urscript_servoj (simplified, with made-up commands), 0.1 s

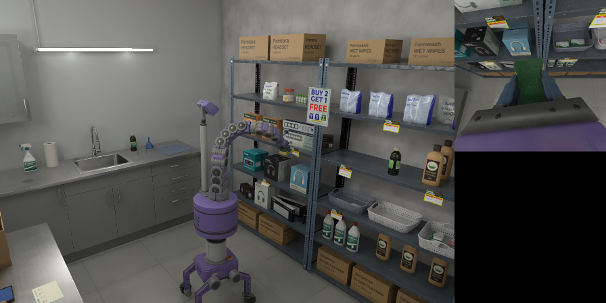R joints 46 1 -15 22 -106 -24 -71, 573 -87 1266, 67 26 -69, 35 -93 0, 46. Torso joints 30. Base. Camera -920 -2071 2003, 42 86 -30, 90 -44 0
servoj([0.8058, 0.0100, -0.2667, 0.3760, -1.8539, -0.4275, -1.2375])
rq_move(130)
set_torso([0.030])
set_base([0.000, 0.000, 0.0000])

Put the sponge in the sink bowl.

servoj([0.8041, 0.0093, -0.2676, 0.3763, -1.8530, -0.4276, -1.2363])
rq_move(133)
set_base([0.003, 0.005, 0.0111])
